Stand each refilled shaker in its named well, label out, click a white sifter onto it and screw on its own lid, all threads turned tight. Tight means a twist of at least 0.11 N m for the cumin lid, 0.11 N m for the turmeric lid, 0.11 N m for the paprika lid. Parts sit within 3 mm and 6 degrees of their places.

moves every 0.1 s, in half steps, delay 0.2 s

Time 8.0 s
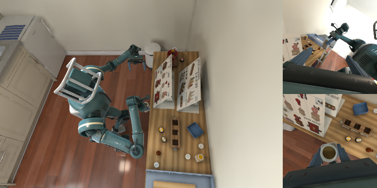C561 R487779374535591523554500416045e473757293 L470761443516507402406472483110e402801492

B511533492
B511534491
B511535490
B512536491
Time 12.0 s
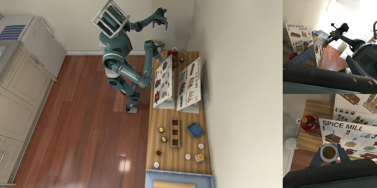C561 R517779486540591513532500405045e484757410 L518761557492507401404472506110e463801620

hold
hold
hold
hold
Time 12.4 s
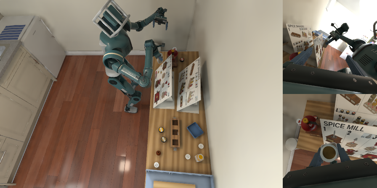C561 R517779486540591513532500405045e484757410 L518761558492507401404472506110e463801620

L511512500508498518466
L522526499517494538500
L532538499527488556500
L540546497534484570500
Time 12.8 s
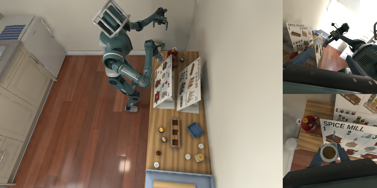C561 R517779486540591513532500405045e484757410 L519762558492509401406467505108e463800621

L546552499537476578500
L546554499537470578500
L547556501535466578500
L548556500535462578500e532472494
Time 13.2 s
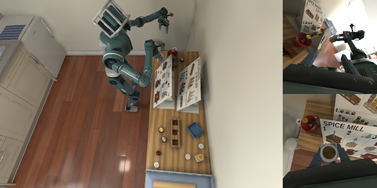C561 R517779486540591513532500405045e484757410 L529773557494531405440423478076e468789627

L548556500536456576500
L546554499537452573500
L547552501536446569500
L547552501534442566500
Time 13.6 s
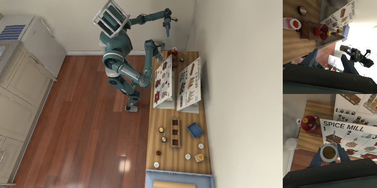C561 R517779486540591513532500405045e484757410 L538784557496550414492414450076e474784626

L547554501533438564500
L546554504532436560500
L543554503532432556500
L538556501532430551500
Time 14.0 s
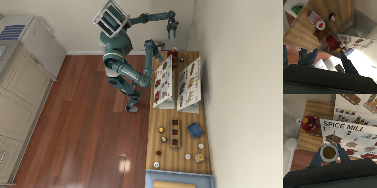C561 R517779486540591513532500405045e484757410 L549797558499572431562446443076e483778620

L528558498531430545500
L518556496529432540500
L509544496522446530500
L504530498514462518500
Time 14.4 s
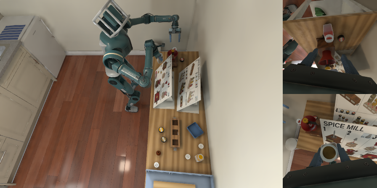C561 R517779486540591513532500405045e484757410 L556810558500586450597487478076e489776614

L502516499509480509500
L500506500502494504500
L500500500
hold
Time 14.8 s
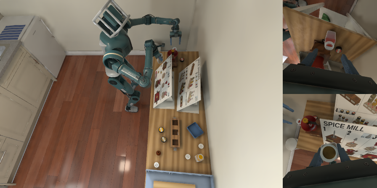C561 R517779486540591513532500405045e484757410 L557815557501591458600500501076e490777612

L499502498
L497520497
L493540494
L494554492
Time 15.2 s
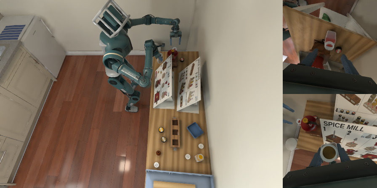C561 R517779486540591513532500405045e484757410 L557817557500591458600500501076e490778612

L495558489
L499558487501498497500
L501556487
L500550489500500500500
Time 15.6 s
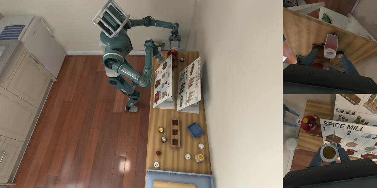C561 R517779486540591513532500405045e484757410 L556829555501591458600500502076e488782611

L500542491
L500522496
L499508498
L500500500
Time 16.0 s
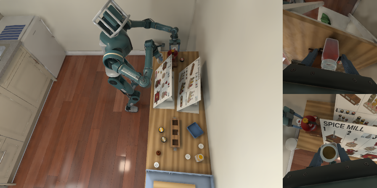C561 R517779486540591513532500405045e484757410 L556838553501591458600500502076e488786609

hold
L500500500500500500460
L500500500500500500460
L500500500500500500460
L500500500500500500460
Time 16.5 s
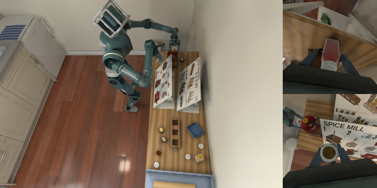C561 R517779486540591513532500405045e484757410 L556838553501591458600500502072e488786609

L500498500500500500460
L500498500500500500460
L500496500500500500490
L500478500500500500490
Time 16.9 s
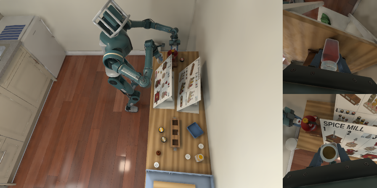C561 R517779486540591513532500405045e484757410 L556838553501591458600500502045e488786609

L496454500500502500490e501492506
L478432501500510500500
L459422501500520500500
L444420501500524500500
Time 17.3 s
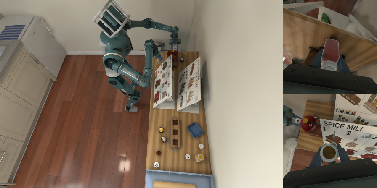C561 R517779486540591513532500405045e484757410 L556833553501591458600500501045e488785609

L430422496500526500500
L421428485498528501500
L415436472498528501500
L417446461501526502500
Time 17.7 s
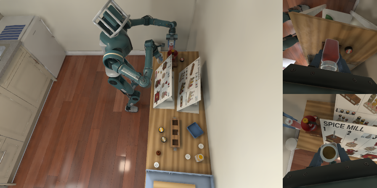C561 R517779486540591513532500405045e484757410 L542815552494591459598499483045e485779618

L417452452501526502500
L418456445499528503500
L420460444498528501500
L424464442500526500500
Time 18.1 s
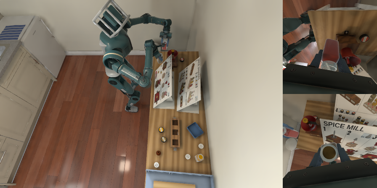C561 R517779486540591513532500405045e484757410 L526804545487591461594499466045e485778618

L431470443500522500500
L446476454499518503500
L464484468499514503500
L482492484
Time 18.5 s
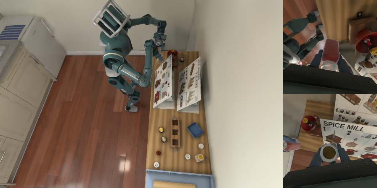C561 R517779486540591513532500405045e484757410 L509796531479591464585499448045e491777611

hold
L500498500
hold
hold
B500499500
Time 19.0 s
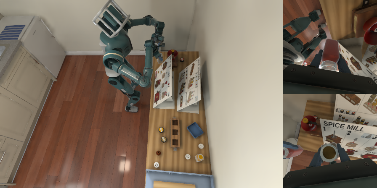C561 R517779486540591513532500405045e484757410 L506795528476591465583500444045e492777610

B500496499
B501493498
B501491497
B502489497
B502486496
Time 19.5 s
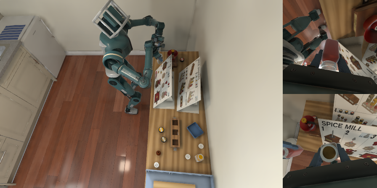C561 R517779483540591513531500405045e484757407 L506795525476591465582500443045e492777607

B502484495
B502482495
B502479494
B503477493
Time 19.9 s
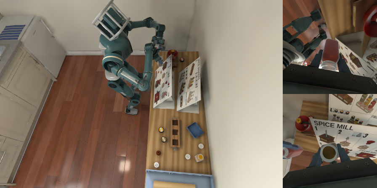C561 R517779475540591512530500405045e483757399 L506795517476591465582500442045e494777599

B503475493
B503473493
B503471492
B504470491
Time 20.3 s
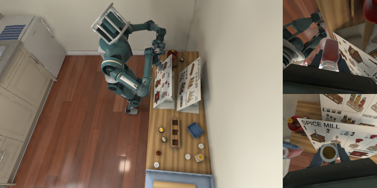C561 R517779462540591512528500404045e481757387 L507795504475591466580500441045e496777586

B504468490
B504466490
B504465490
B504464490
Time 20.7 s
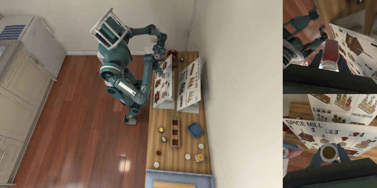C561 R516779447541591510525500403045e479757376 L507795490474591466579500439045e498777574

B505463489
B505462489
B505461489
B504460489
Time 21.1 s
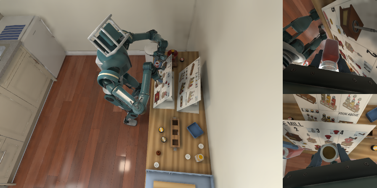C561 R515779425541591509522500402045e474757353 L507795468473591467577500436045e502777551

B504461489
B505461488
B505460488
B505460489
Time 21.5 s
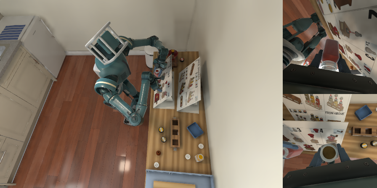C561 R512779407541591508519500402045e470757338 L506795450472591468575500433045e503777535

B504460489
B504461489
B504461489
B505462489
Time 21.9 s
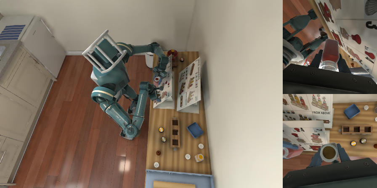C561 R509779383542591506515500401045e464757314 L504795427471591469572500431045e505777509

B505463489
B504464489
B504465490
B504467490
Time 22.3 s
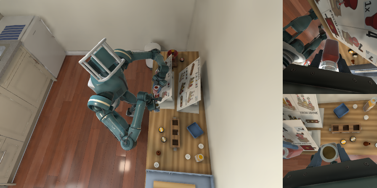C561 R506779364542591505512500401045e458757296 L503795407470591470570500428045e505777490

B504469491
B504470491
B503472492
B503473493
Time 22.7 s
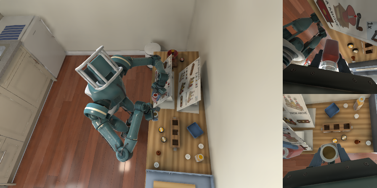C561 R502779347542591504509500400045e452757281 L500795391469591471568500426045e506777473

B503475493
B503478493
B502480494
B502482495
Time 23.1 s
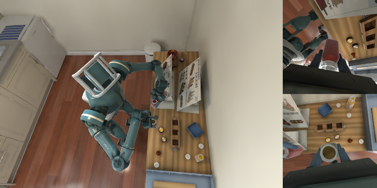C561 R499779334542591503507500400045e448757269 L498795378468591472566500425045e505777460

B502484496
B502487496
B501490497
B501493498
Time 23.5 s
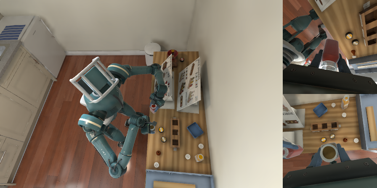C561 R497779326542591502505500400045e445757262 L496795370468591472565500424045e505777452

B501495499
hold
hold
hold
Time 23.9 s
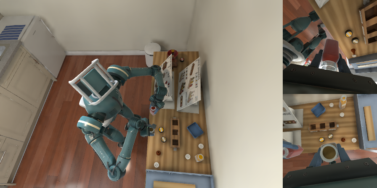C561 R496779323542591502505500400045e444757259 L496795367468591473565500424045e505777449

L512504483500494500500
L526508463500486500500
L538512442500478500500
L549518431500474500500
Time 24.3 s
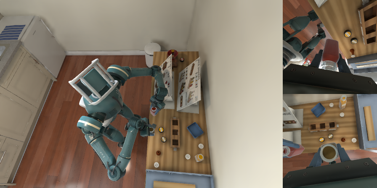C561 R496779324542591502505500400045e444757259 L499796363469591471568500427045e505777447

L556520420500470500500
L559520417499468498500
L559520414499468498500
L560520416499468498500
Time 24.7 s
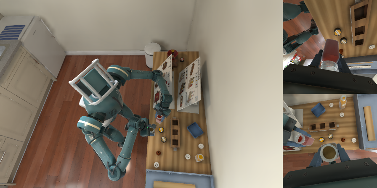C561 R496779323542591502505500400045e444757259 L509799349474591466580501441045e507777437

L559520417499468498500
L560520416499468498500
L560520416500468500500
L559520417499468498500
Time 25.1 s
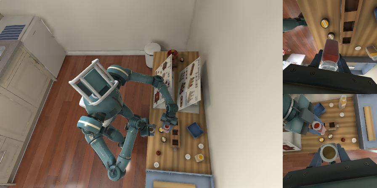C561 R496779323542591502505500400045e444757259 L523805329484591461593501464045e507775418

L555524423500468497500
L550524432500472497500
L536526452499478498500
L523526471499484498500
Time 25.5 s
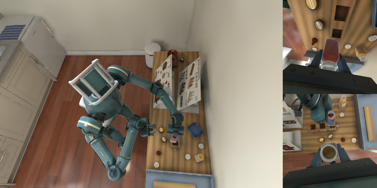C561 R496779323542591502505500400045e444757259 L535810312493591459599500485045e504771401

L511516488
L502504496500496500500
hold
hold
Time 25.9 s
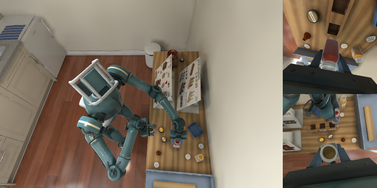C561 R496779323542591502505500400045e444757259 L538814308497591458600500493045e502770396

L499504521500502500500
L499510540500504500500
L501522538
L501534523498502501500
